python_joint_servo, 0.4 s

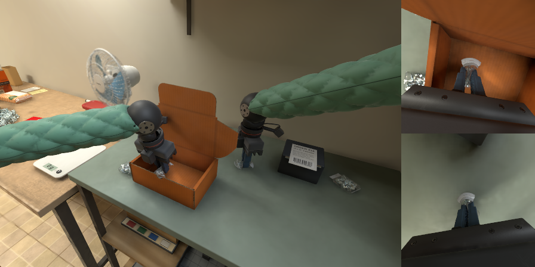R joints 76 15 -114 69 85 -59 112, 849 1 14, 0 0 -100, -81 -59 0, 3. L joints 18 37 -41 107 30 -84 43, 681 225 23, 24 -1 -97, 1 -100 1, 12. Torso joints 901. Base. Camera 307 -101 452, 76 39 -52, 47 -88 3
right.servo_j([1.319, 0.255, -1.985, 1.200, 1.488, -1.037, 1.958])
right.gripper.move(0.003)
left.servo_j([0.320, 0.640, -0.715, 1.863, 0.523, -1.473, 0.752])
left.gripper.move(0.012)
torso.move(0.901)
base.move(0.000, 0.000, 0.000)

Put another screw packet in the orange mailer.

right.servo_j([1.318, 0.255, -1.985, 1.199, 1.488, -1.037, 1.958])
right.gripper.move(0.000)
left.gripper.move(0.030)
